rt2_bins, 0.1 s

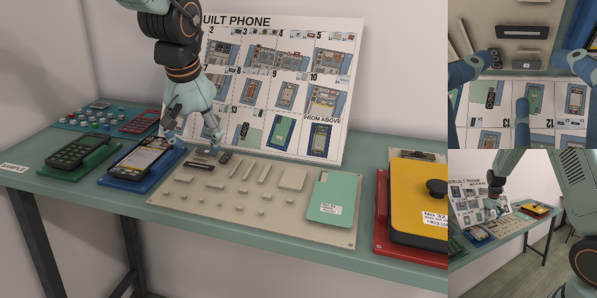R 537 -18 66, 31 2 -95, 39 91 15, 69, tips 0 -43 147, 37 21 147, -37 22 147. Camera -39 -345 397, 79 38 -48, 42 -91 -2

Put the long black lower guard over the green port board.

0 128 128 126 128 128 128 130 128 128 128 128 128 128 128 128 128
